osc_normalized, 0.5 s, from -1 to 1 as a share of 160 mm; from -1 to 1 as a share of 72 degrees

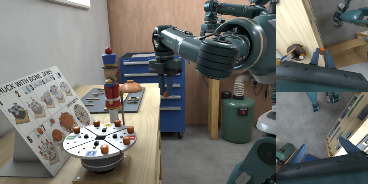R 402 -108 283, 0 0 -100, 0 100 0, 110. L 198 419 168, -1 0 -100, -96 -29 0, 19. Base. Camera -425 989 403, 79 -56 -26, -59 -80 -6

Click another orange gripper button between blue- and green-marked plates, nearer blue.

[0.000, 0.000, 0.000, 0.000, 0.000, 0.000, -1.00, 0.000, 0.000, 0.000, 0.000, 0.000, 0.000, 1.00, -0.331, 0.081, 0.037]
